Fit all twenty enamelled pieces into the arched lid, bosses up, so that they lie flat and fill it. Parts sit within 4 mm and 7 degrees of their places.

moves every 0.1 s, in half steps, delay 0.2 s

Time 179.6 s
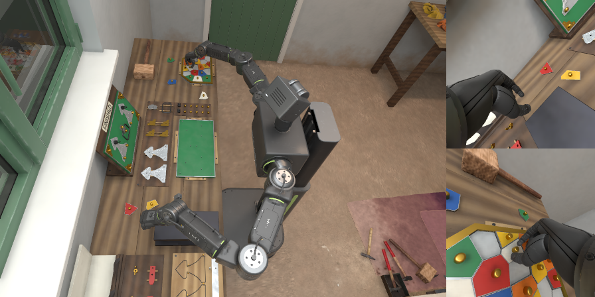C554 R478804625500600501419499558006t512527604i513553605m505536562r492534556l482533550e552742564 L460777359500600500599500487010t513476605i513444605m505464562r492466556l482467550e546730315

Rt500503500i500496500
Rt500503500i500497500
Rt501505499i501496499m500500499r500500499
R502498499t501508497i501493497m500500497r500500497l501500498
R502496499
R502486499t501509497i501492497m500500497
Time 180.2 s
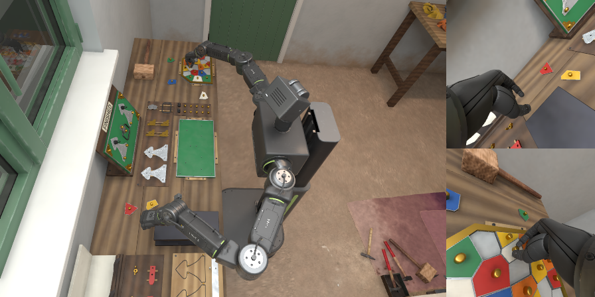C554 R478804625500600501419499558000t513530605i513550605m505536562r492534555l482533549e552742564 L460777359500600500599500487010t513476605i513444605m505464562r492466556l482467550e546730315

R501472497i501492498m500500497r500500498l500500498
R502460499t500506499i501494499r500500498l500500498
R502456499500502500500t500505499i501495499m500500498r500500498
R502466499r499501498l500501499
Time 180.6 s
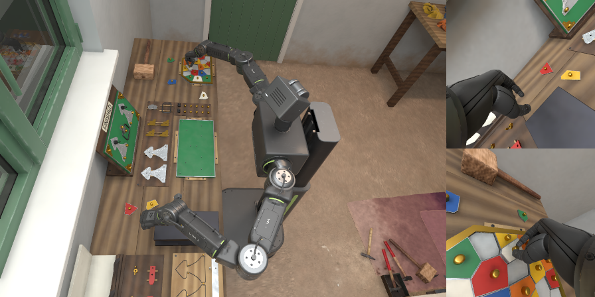C554 R478801625500600501419499558000t513531604i513550605m506536558r492534552l482533547e553740565 L460777359500600500599500487010t513476605i513444605m505464562r492466556l482467550e546730315

R502482499
R502502499499502498500
R502516499
R502524499
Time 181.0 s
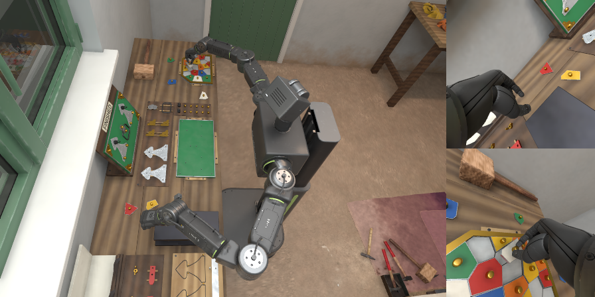C554 R478798625500600500419500559000t512530605i513550606m506536557r491535550l482534546e553739565 L460776359500600500599500487010t513476605i513444605m505464562r492466556l482467550e546730315

R502524499
hold
R502508499
hold
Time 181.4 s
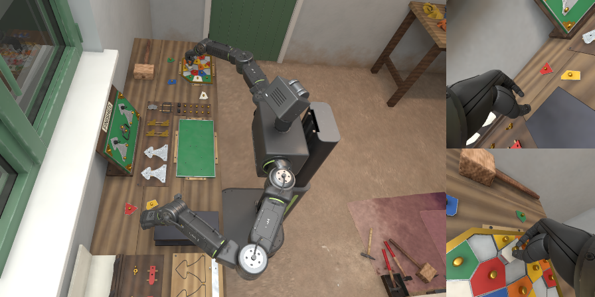C554 R478801625500600500419500559000t512530605i513550606m506536557r491535550l482534546e552741564 L460777359500600500599500487010t513476605i513444605m505464562r492466556l482467550e546730315

hold
hold
R503498498502504503500
R505498497503508505500
R505500497503508505500
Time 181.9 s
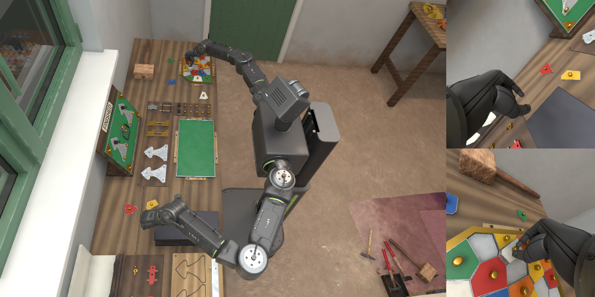C554 R478802625500600500420500559000t512530605i513550606m506536557r491535550l482534546e552741564 L460777359500600500599500487010t513476605i513444605m505464562r492466556l482467550e546730315

R505502497
R503504498
R502506499
Rt502506498r500500501
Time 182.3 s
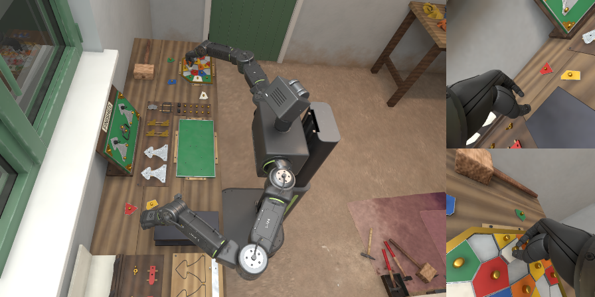C554 R479803625498600502422498562000t512530605i513550606m506536557r491535550l482534546e554740565 L460776359500600500599500487010t513476605i513444605m505464562r492466556l482467550e546730315

R500504500
hold
hold
hold
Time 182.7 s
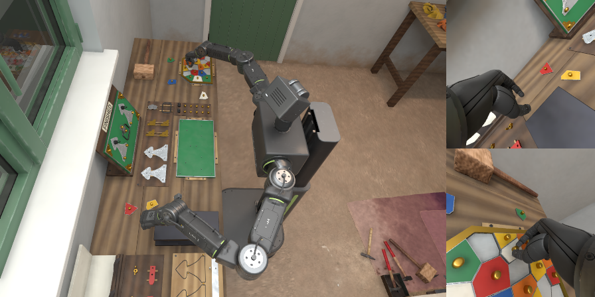C554 R478804626498600502422497562000t513531605i513550606m506536557r491535551l482534546e553741565 L460777359500600500599500487010t513476605i513444605m505464562r492466556l482467550e546730315

hold
R501500497503496501500t500503499i500497499
R501500497504494500500t500501500i500500501
Rt500499500i500501500
R503500498503496501500t500498500i500502500
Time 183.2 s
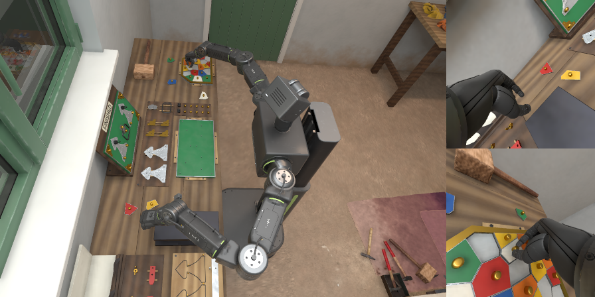C554 R478804626498600503421497561001t513530605i513551606m506536557r491535551l482534546e553741565 L460777359500600500599500487010t513476605i513444605m505464562r492466556l482467550e546730315

Rt500498500i500502499
R503496498t501497500i500503500
R501484497500502500500t500495500i499504500m500500502r500500502l500500501
R498472492497506499500i499502500m500500504r500499502l500499502
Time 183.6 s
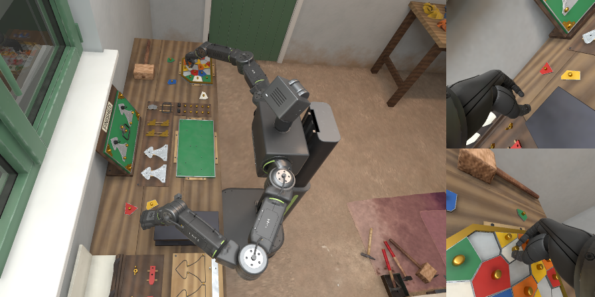C554 R478804625498600504420496560005t513527605i513553606m506536557r491535551l482534546e553741565 L460777359500600500599500487010t513476605i513444605m505464562r492466556l482467550e546730315

R483462473495524499500r500499503
R465458446493544497500l501499502
R436466410493574497500m500500502r500500502
R414478382496598498500l500500501
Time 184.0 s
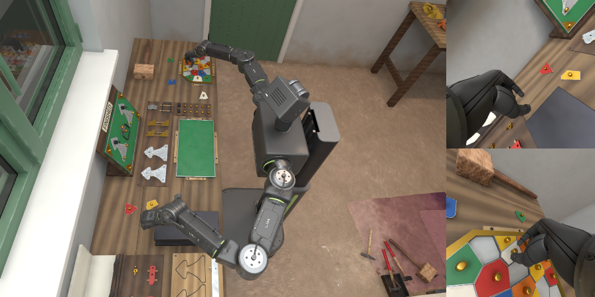C554 R476800622499600501426499567009t513524605i512555606m506536561r492534554l482533548e554739565 L460776359500600500599500487010t513476605i513444605m505464562r492466556l482467550e546730315

R399488365500612500500r500500501l500500501
R395494362504616502500l500500501
R413510384505596501500
R439532415505568501500
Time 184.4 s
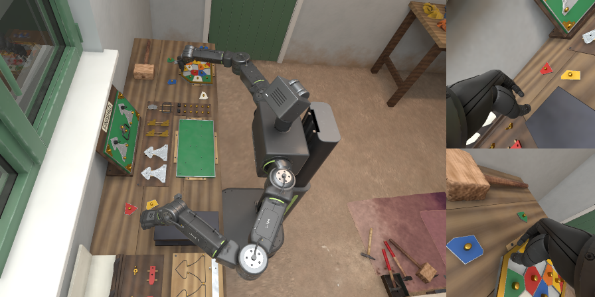C554 R460798601500600499477501597009t513524605i512555606m506536562r492534555l482532549e542743561 L460777359500600500599500487010t513476605i513444605m505464562r492466556l482467550e546730315

R469548449503540501500
R487554475e456520466
R498542489e474512481
Re487506489
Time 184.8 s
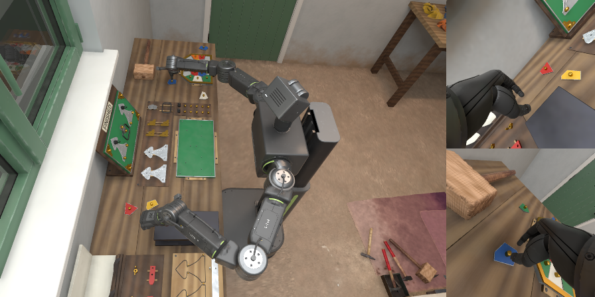C554 R454805593500600500500500600009t513524605i512555606m506536562r492534555l482532550e528748552 L460777359500600500599500487010t513476605i513444605m505464562r492466556l482467550e546730315

hold
hold
hold
hold
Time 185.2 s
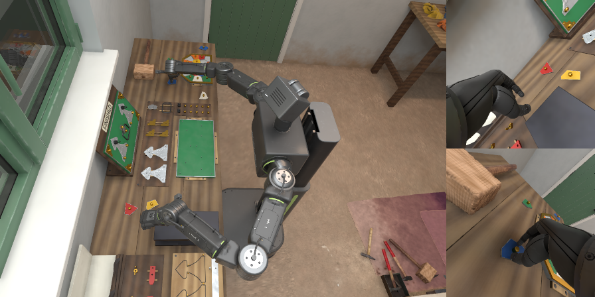C554 R454807593500600500501500600009t513524605i512555606m506536562r492534555l482532550e527749551 L460777359500600500599500487010t513476605i513444605m505464562r492466556l482467550e546730315

hold
R503500501
hold
R503498501
R503498501
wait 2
Rt500504500i501495500
Rt500505500i501494500
Rt500505500i501494500
Rt500505500i501494500
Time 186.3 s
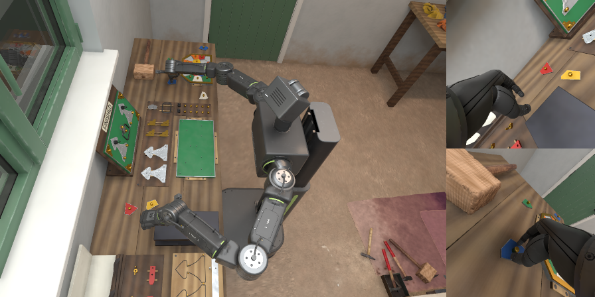C554 R454807593500600500501500600007t513525605i513553606m506536562r492534555l482532550e527749551 L460777359500600500599500487010t513476605i513444605m505464562r492466556l482467550e546730315

Rt500505500i501494500
Rt500504499i500495499
Rt501508497i501491496m500500498r500500498l500501499
Rm500500497l501500498
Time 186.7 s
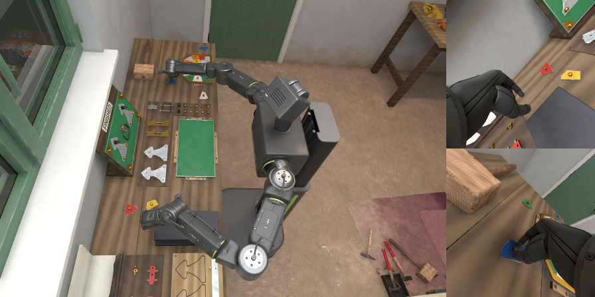C554 R454807593500600500501500600001t513529605i514549607m506536562r492534555l482532550e527749551 L460777359500600500599500487010t513476605i513444605m505464562r492466556l482467550e546730315

R502494499t501511497i502489497r500500497
R504476500i502490497m500500497l501500498
R509456504500498500500m500500497r500500498l500500498
R522440517500494500500
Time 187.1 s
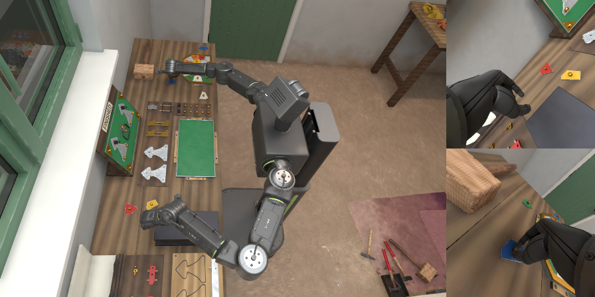C554 R454807593500600500501500600001t513529605i513548606m506536559r492534553l482533548e527749551 L460777359500600500599500487010t513476605i513444605m505464562r492466556l482467550e546730315

R540440534500488500500m500500497r500500498l500500498
R567454560500478500500
R587474578500472500500
R596488584500470500500m500501499r500501498l500501499
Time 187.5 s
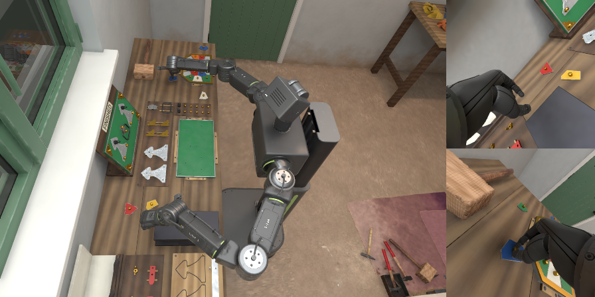C554 R459798597500600500496500600000t513529605i514548606m506536555r492533551l482533545e534745556 L460777359500600500599500487010t513476605i513444605m505464562r492466556l482467550e546730315

R589498577500472500500
R566510558500478500500
R543520537
R522524517
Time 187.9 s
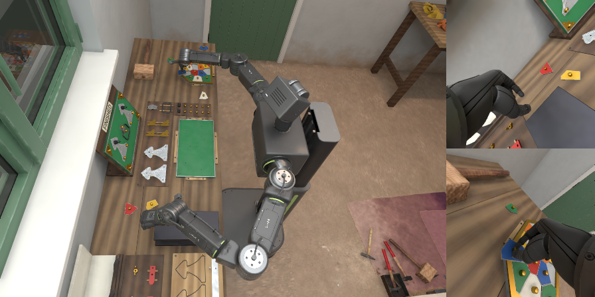C554 R472798610500600500480499598001t513529605i514548606m506537554r492534549l482534544e549740564 L460776359500600500599500487010t513476605i513444605m505464562r492466556l482467550e546730315

R510524505
hold
hold
hold
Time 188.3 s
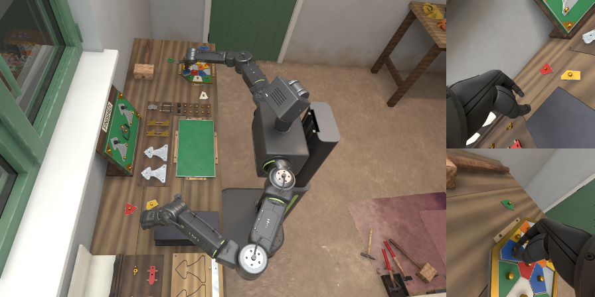C554 R475801612500600500478500598001t513529605i514548606m506537554r492534549l482534544e551741564 L460777359500600500599500487010t513476605i513444605m505464562r492466556l482467550e546730315

R502498499
hold
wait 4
R501498497t503511497i501490497r500501499l500501499
hold
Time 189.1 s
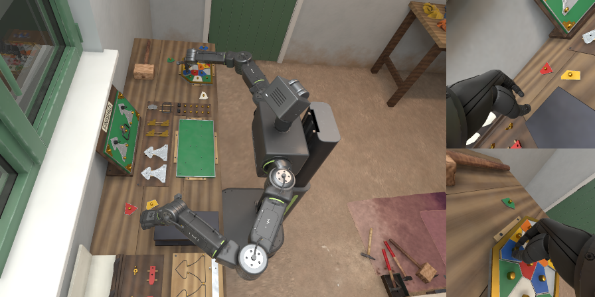C554 R475802612500600500478500598001t513529605i514548606m506537554r492534549l482534544e550741564 L460777359500600500599500487010t513476605i513444605m505464562r492466556l482467550e546730315

hold
hold
R502496499502500499500
R503496498505498497500
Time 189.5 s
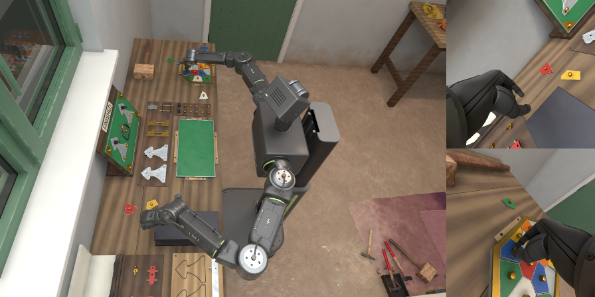C554 R475802612500600500478500598001t514530605i514549606m506537554r492535548l482535543e550741564 L460777359500600500599500487010t513476605i513444605m505464562r492466556l482467550e546730315

R503498498
R503502498t500510497
R502506499
R502508499
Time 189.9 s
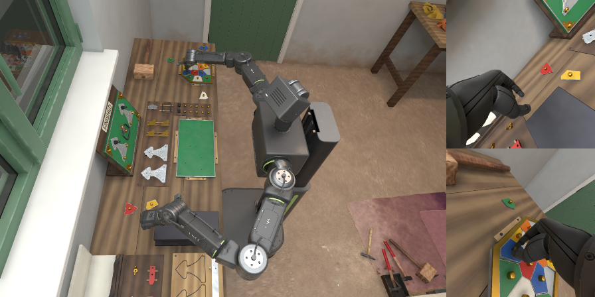C554 R475802612501600503477498597001t514530605i514549606m506537554r492535548l482535543e550741564 L460777359500600500599500487010t513476605i513444605m505464562r492466556l482467550e546730315

R502506499
R502504499
hold
hold
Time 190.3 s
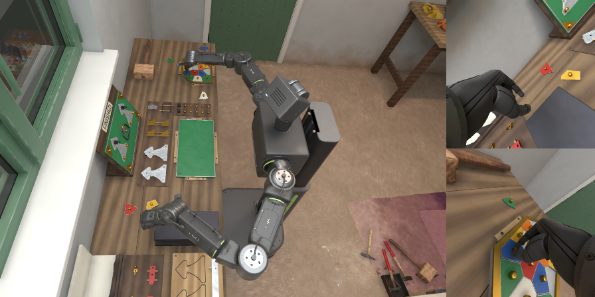C554 R475803612501600503477498597001t513530605i514549606m506537554r492535548l482535543e550741564 L460777359500600500599500487010t513476605i513444605m505464562r492466556l482467550e546730315

hold
R503500498501500502500t501507498i501491497
R503502498502498503500t500502499i500497499
Rt500499500i500501500
R503500498t500499500i500502500
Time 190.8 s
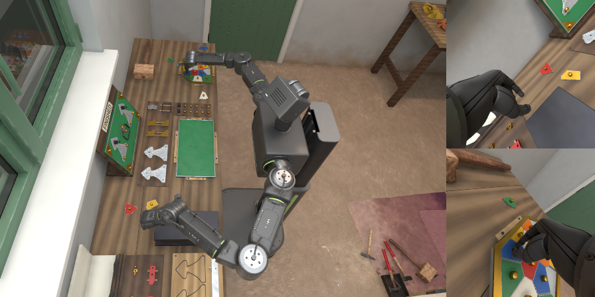C554 R475804612501600503477497597001t513529605i513549606m506537554r492535548l482535543e550741564 L460777359500600500599500487010t513476605i513444605m505464562r492466556l482467550e546730315

Rt500499500i500502500
R502496499t500498500i500502500
R503484498t500495500i499506500m500500501r500500501l500500501
R507472496498496501500t500495499i499506499m500501503r500500503l501498502
R526460489497482499500t500497499i499504499m500501504r500499503l501498503
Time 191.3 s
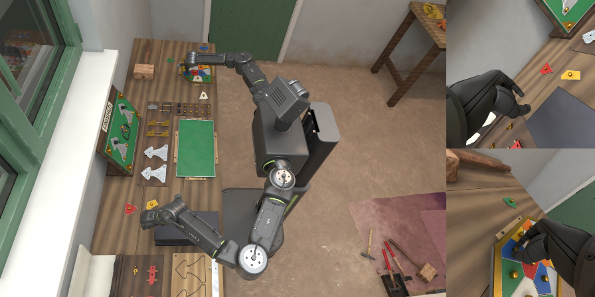C554 R475804612500600503476497597006t513526605i513552606m506537555r492535548l482535544e551741564 L460777359500600500599500487010t513476605i513444605m505464562r492466556l482467550e546730315

R550456479495460499500i500501499m500499505r500498503l500499502
R583466459495428499500r500498503l500500502
R609478441495398499500i500499500m499499503e642396514
R615490428496382498500
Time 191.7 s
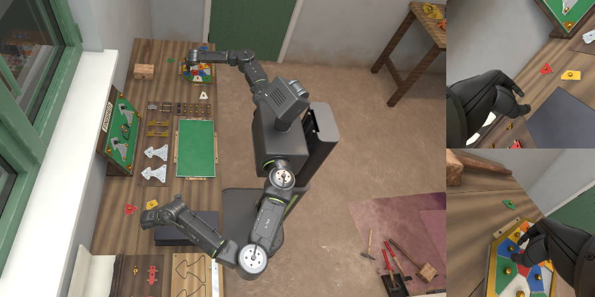C554 R479799610500600502465498594010t513523604i513556605m506537559r492534551l482533546e561734567 L460777359500600500599500487010t513476605i513444605m505464562r492466556l482467550e546730315

R610496424496378498500m500500502r500500502l500500501
R595498426497382499500l500500501
R578498432498388501500m500500501l500500501e582482488
R564496435499390503500r500501501l500500501e574516490
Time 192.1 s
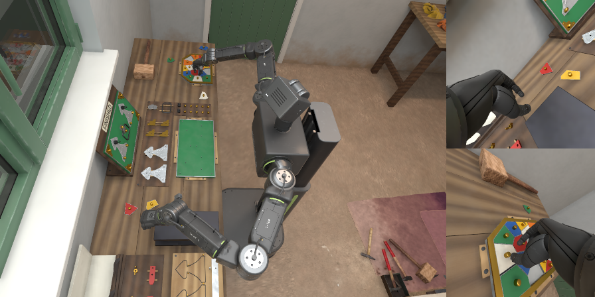C554 R495797599502600500418501557010t513523604i513555606m505537562r492533554l482533548e580719566 L460776359500600500599500487010t513476605i513444605m505464562r492466556l482467550e546730315

R549496430498382504500l500500501e562550495
R540498419497368502500l500500501
R522498409497356502500l501500502
R506498405497352502500
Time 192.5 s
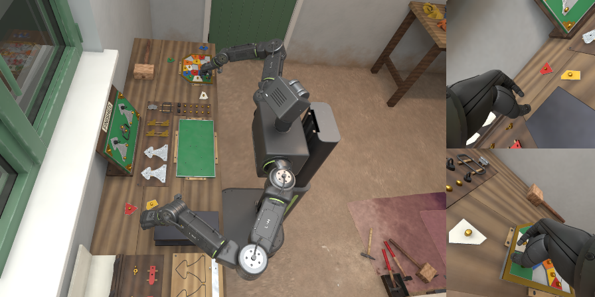C554 R505797589502600501400502501010t513523604i513555606m505536562r492534555l482533549e590723565 L460776359500600500599500487010t513476605i513444605m505464562r492466556l482467550e546730315

R490498410497360502500
R479500419497372502500
R479518438497402502500
R481538458498434501500
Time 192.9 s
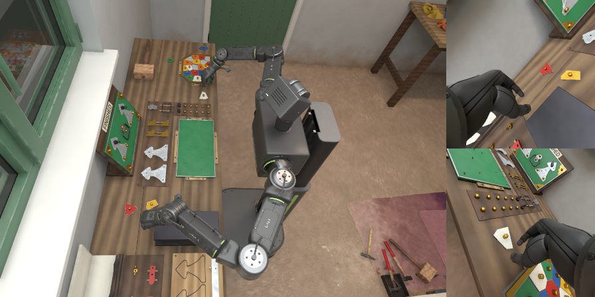C554 R506797576501600501426501432010t513523604i513555606m505536562r492534555l483533550e584729567 L460777359500600500599500487010t513476605i513444605m505464562r492466556l482467550e546730315

R488552477498464501500
R495552489
R500540496
hold
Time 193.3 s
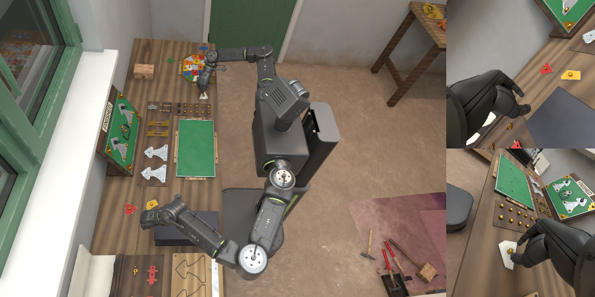C554 R503804569500600500456500410010t513523604i513555606m505536562r492534555l483533550e574731568 L460777359500600500599500487010t513476605i513444605m505464562r492466556l482467550e546730315

hold
hold
hold
Ri500498500
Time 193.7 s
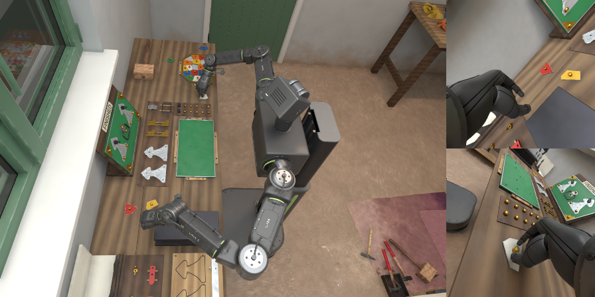C554 R503807569500600500457500410010t513523604i513555606m505536562r492534555l483533550e573732568 L460777359500600500599500487010t513476605i513444605m505464562r492466556l482467550e546730315

Rt500504501i501494500
hold
Rt500504500i501494500
Rt499506500i500494500
Rt499506500i500494500
Rt500503499i500497499
